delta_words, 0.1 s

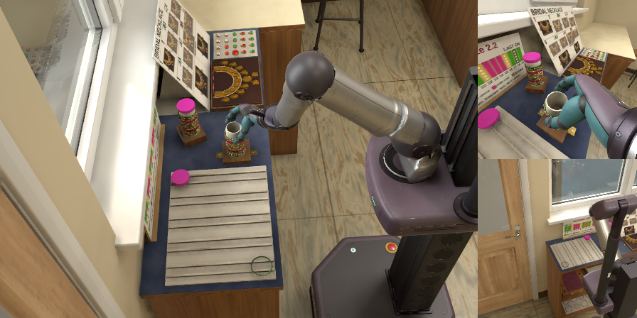R -94 1182 1050, -57 82 -8, -24 -7 97, 64, tips 15 7 125, 23 85 125, 6 86 125, -10 41 63, -22 40 57. Base. Camera 1297, -5 78 62, 100 6 0

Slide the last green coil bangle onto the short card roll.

R right 1 up 17 near 1 tipaway 0 open 5t500498500i500504500m500503500r500499501l501499501
